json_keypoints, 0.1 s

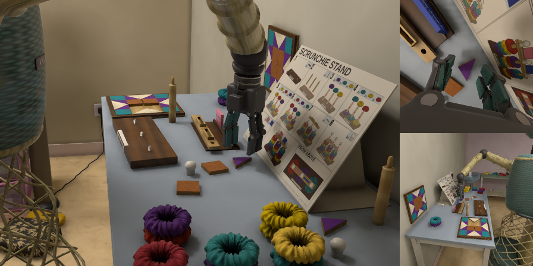R 683 4 53, -1 0 -100, 79 -62 0, 58. Base. Camera 586 -1036 474, -1 93 -36, 100 2 3
{"arm": {"points": [684.1, 4.5, 173.1, 652.7, 28.5, 53.2, 714.0, -19.8, 52.9]}, "base": [0.0, 0.0, 0.000]}

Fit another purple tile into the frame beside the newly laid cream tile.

{"arm": {"points": [682.9, 6.0, 171.0, 652.2, 29.7, 51.0, 713.4, -18.7, 51.1]}, "base": [-0.1, 0.0, -0.001]}
